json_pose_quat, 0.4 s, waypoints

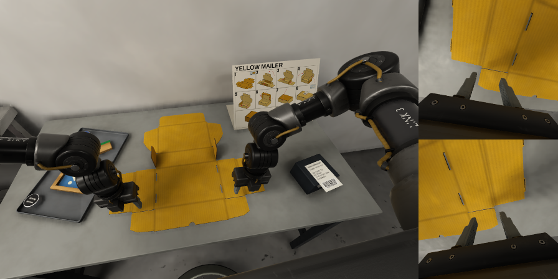R 396 -200 68, 0 8 -100, -5 -100 -8, 50. L 416 195 69, 0 -8 -100, -5 -100 8, 50. Base. Head -12 50. Camera 125 -16 710, 63 -13 -77, -20 -98 0
{"right": {"position": [0.396, -0.200, 0.068], "rotation": [0.038, -0.999, 0.025, -0.001], "gripper": 0.050}, "left": {"position": [0.416, 0.195, 0.069], "rotation": [0.039, 0.999, -0.024, 0.000], "gripper": 0.050}, "base": [0.000, 0.000, 0.000], "head": [-0.204, 0.876]}

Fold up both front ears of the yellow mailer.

{"right": {"position": [0.371, -0.203, 0.062], "rotation": [0.038, -0.999, 0.025, 0.001]}, "left": {"position": [0.392, 0.201, 0.062], "rotation": [0.040, 0.999, -0.025, -0.002]}}
